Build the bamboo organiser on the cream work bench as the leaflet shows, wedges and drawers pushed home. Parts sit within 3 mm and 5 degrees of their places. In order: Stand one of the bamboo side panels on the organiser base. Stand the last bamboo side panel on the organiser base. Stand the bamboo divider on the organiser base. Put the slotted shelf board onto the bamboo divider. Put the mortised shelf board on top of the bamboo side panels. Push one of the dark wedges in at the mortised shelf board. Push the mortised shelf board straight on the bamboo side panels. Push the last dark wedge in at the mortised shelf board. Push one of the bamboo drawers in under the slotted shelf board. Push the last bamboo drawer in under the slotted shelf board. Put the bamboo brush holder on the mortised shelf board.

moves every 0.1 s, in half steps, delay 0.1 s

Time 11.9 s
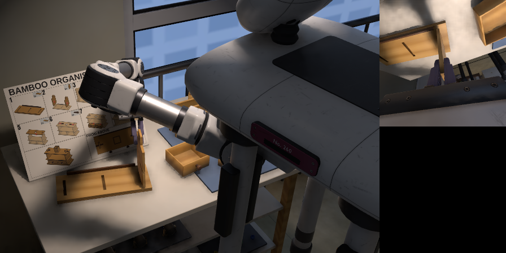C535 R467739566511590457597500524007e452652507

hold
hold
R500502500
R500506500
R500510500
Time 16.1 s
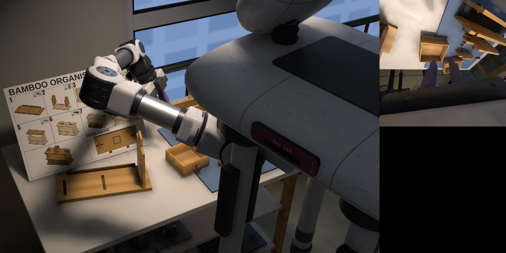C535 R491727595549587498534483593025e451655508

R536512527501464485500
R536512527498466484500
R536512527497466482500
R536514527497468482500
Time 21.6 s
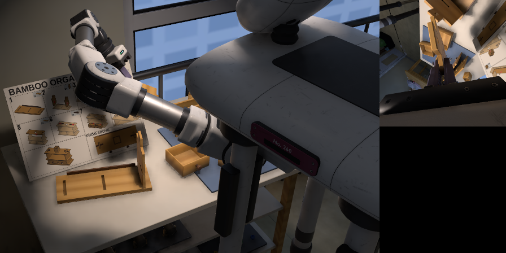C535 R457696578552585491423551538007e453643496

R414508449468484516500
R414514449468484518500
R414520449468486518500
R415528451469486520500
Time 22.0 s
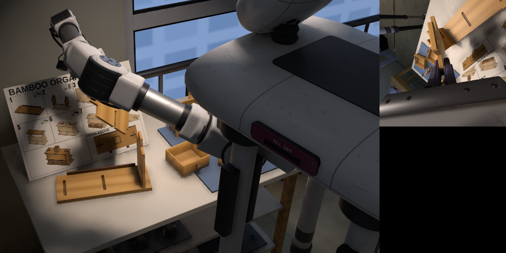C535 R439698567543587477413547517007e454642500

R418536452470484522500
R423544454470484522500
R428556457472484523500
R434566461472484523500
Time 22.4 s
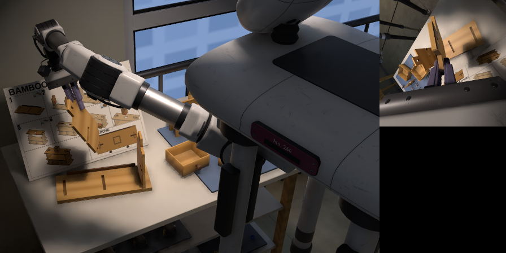C535 R422707558532587463406533497007e453646505

R442574466473486525500
R453580473474486527500
R466584479476486528500
R475582486479488525500
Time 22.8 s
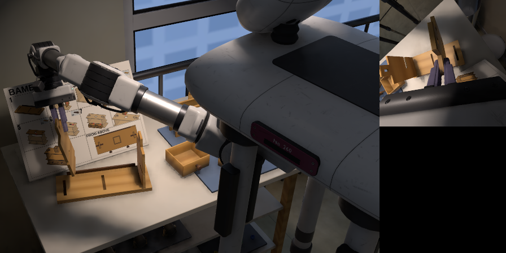C535 R411724551521584450403513481007e452653510

R486566490484490519500
R492546497489494515500
R497524499495498508500
hold
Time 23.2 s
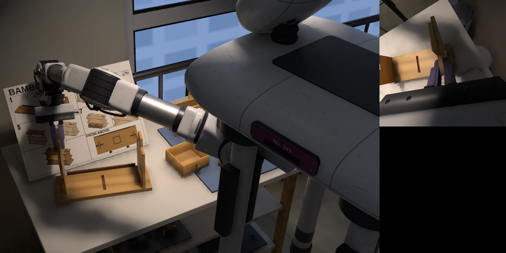C535 R409734550514582444403500476007e452658513

hold
hold
R500504500
R499508498500498500500
R499510498
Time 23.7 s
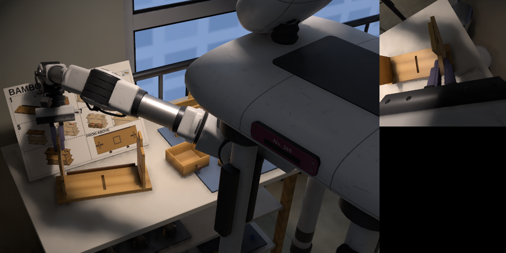C535 R409735550514582444403500476007e451659513

R500510500
R500510500
R500510500
hold
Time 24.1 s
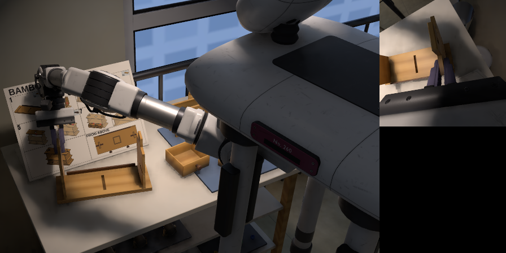C535 R409738550514582444403500475007e451660514

hold
hold
R500502500
R500506500
R500510500
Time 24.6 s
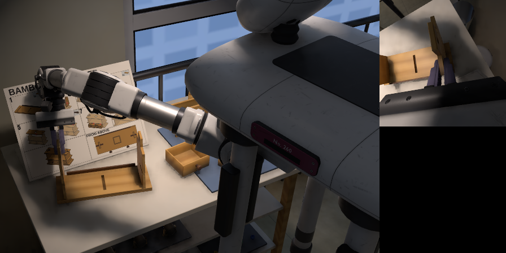C535 R409739550514582444403500475007e451660514

R500508500
R500504500
hold
hold
R500504500500500500514
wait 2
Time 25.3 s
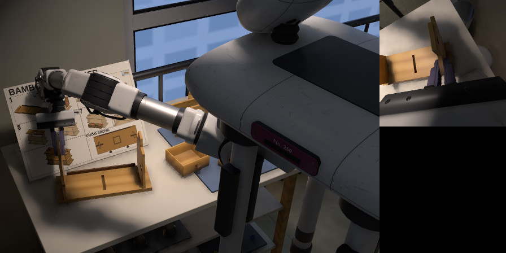C535 R409739550514581444403500475007e451661514

hold
hold
hold
R499494503
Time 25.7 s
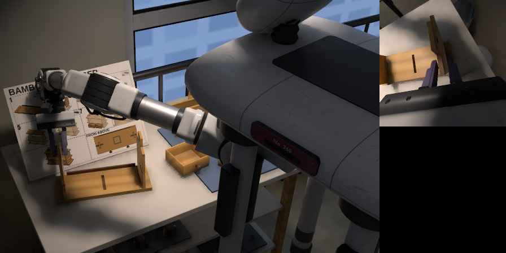C535 R409740550514581444403500475021e451661514

R497484510
R496468519
R494456528
R492454531
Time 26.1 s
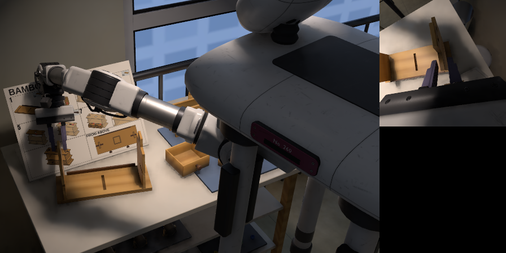C535 R408734554514582444403500475021e452660517

R493462526
R494476517
R498490507
R501498502
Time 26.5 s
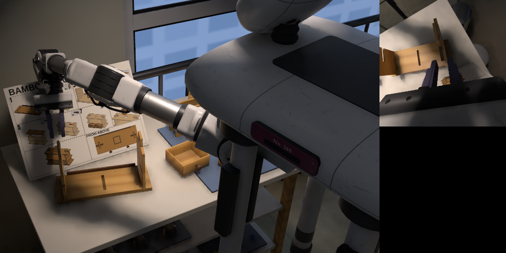C535 R407728558514581444403500475021e454660522

hold
hold
R511494511504504494504
R522488524510510488500
R533486530515514484500
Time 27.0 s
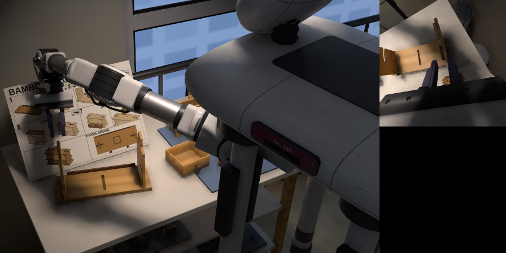C535 R409727559516582445403504477021e454659522

R543486535518516480500
R548490535519518478500
R549492535522518479500
R551492534523518481500
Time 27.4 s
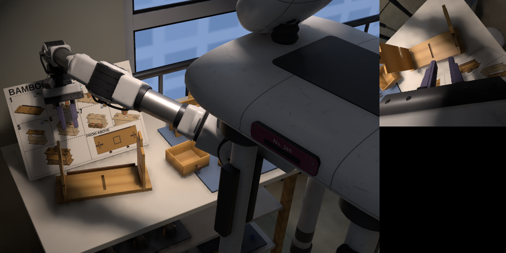C535 R418725567522586454402520492025e454656518

R553492533521520481500
R553494533521520481500
R551494534523518481500
R551494534523518483500
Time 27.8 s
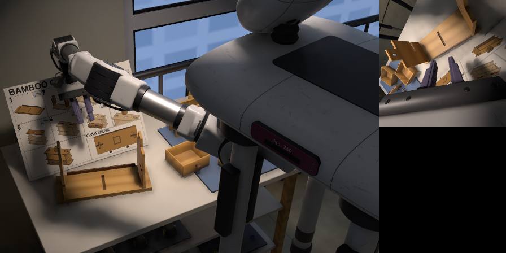C535 R431723575529589466407535512025e453654514

R553496533524520484500
R553496533524520484500
R551494532523518487500
R540494528519516488500
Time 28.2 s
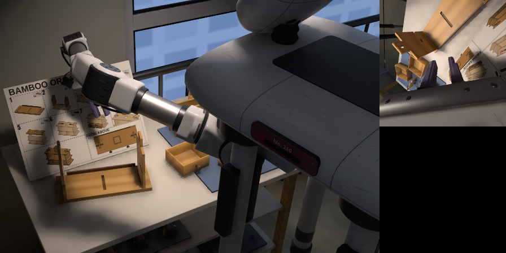C535 R443722582535591477415541532025e452654511

R529496519514512492500
R517500511509506495500
hold
hold
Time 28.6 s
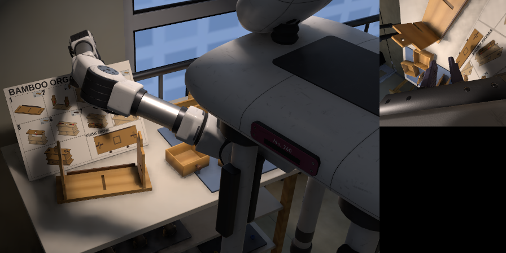C535 R447721584538591481419542540025e451654509

hold
B498499500
B492493502
B483485506
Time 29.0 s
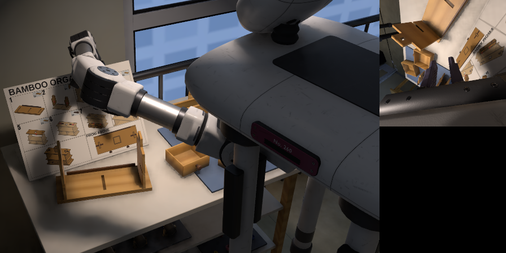C535 R448721584538591481419542540025e453654509

B475478509
B468472510
B462466512
B458462514
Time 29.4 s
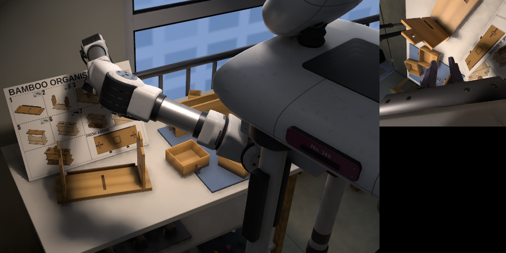C535 R461721578539591483418542537025e468654503

B457461515
B457461514
B458462514
R500500500 B461465513
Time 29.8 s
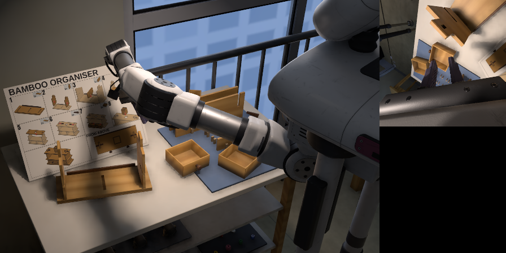C535 R481721570539591484416542534025e491654496

B466470511
B473476509
B481482507
B489490504
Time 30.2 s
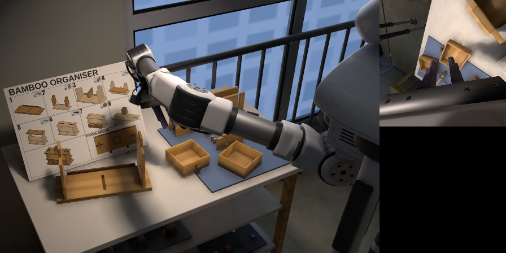C535 R495721565539591486415542531025e506654491

hold
hold
hold
hold
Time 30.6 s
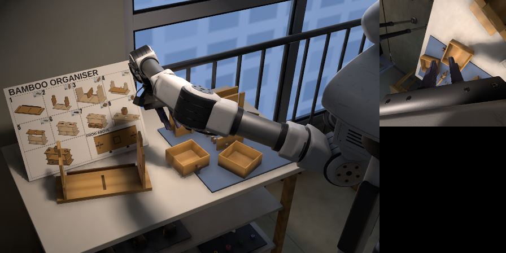C535 R495721565540591486415542531025e507654491

hold
hold
hold
R510488509506504498500
R520478520514510497500
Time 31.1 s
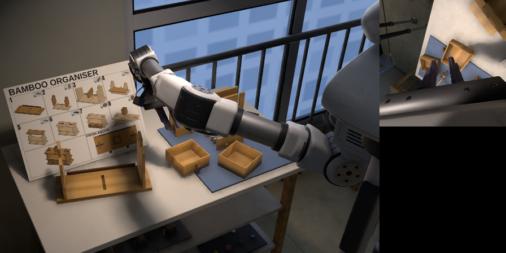C535 R495721565540591486415542532025e507654491

R535486532521516494500
R548504542527520492500
R553522549528520494500
R553534549528520494500
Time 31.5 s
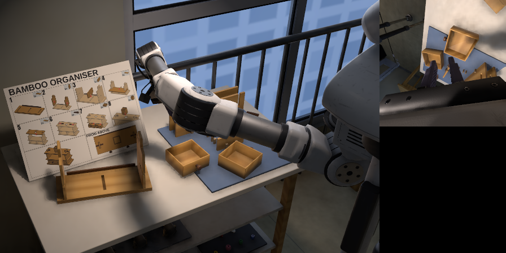C535 R504719572543590496422539549025e506657489

R553540549528520496500
R552544547531518497500
R551546545531518497500
R548548542529520498500
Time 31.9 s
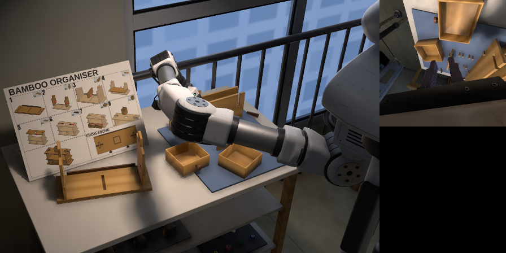C535 R515728583546588508432529567025e505665489

R548550542530520499500
R545552541530518499500
R544550537529516502500
R540550532527516503500
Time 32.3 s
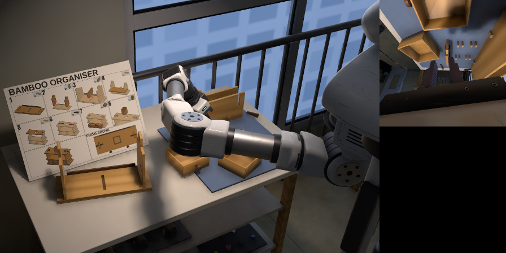C535 R526739591549585520443514581025e504676490

R531540525522514502500
R521528516515508501500
R511514507509504501500
hold
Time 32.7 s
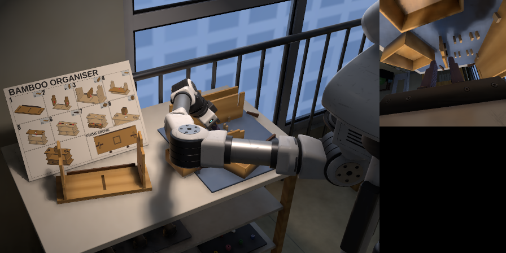C535 R532747596550582528450500587025e504683490

R500500500
hold
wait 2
R508514505499500498500
R517528511501498497500
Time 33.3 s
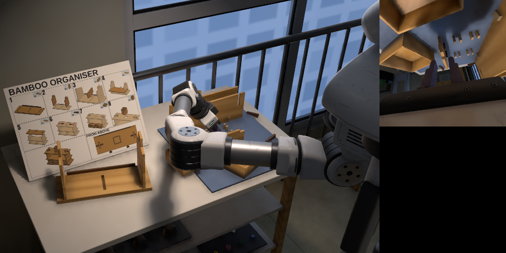C535 R533748596551581528450500587025e504684490

R523538515
R523538515
R522536513
R516528509
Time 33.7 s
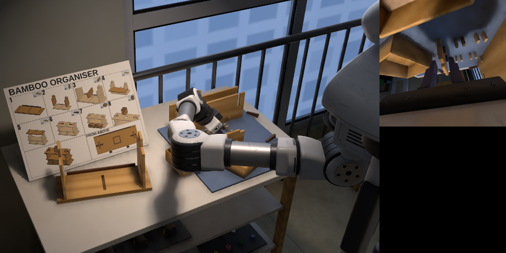C535 R538756599551581529450500587025e505688494

R510516505
hold
R500500500
R498500501500500500474
hold
